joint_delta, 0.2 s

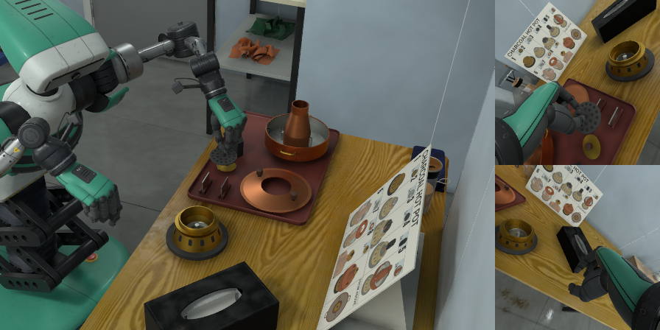R joints 95 65 -34 121 77 -96 35, 541 -240 202, 6 1 -100, 98 20 6, 13, tips 15 27 124, 15 66 126, 6 44 74, -10 40 66, -22 39 60. L joints 133 72 -90 122 84 -70 34, 557 210 126, 2 -1 -100, -95 32 -2, 2, tips 15 -33 124, 16 -55 126, 7 -45 63, -10 -43 56, -22 -41 51. Torso joints 56. Base. Camera 1221 -914 1017, -38 72 -59, 87 50 5

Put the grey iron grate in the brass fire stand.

R499501500500501501500501t500500500i500500500m500501500r501500500l500500500 L496393498471466496584498t501488496i502512495m500500500r500500500l500500500 B500500500
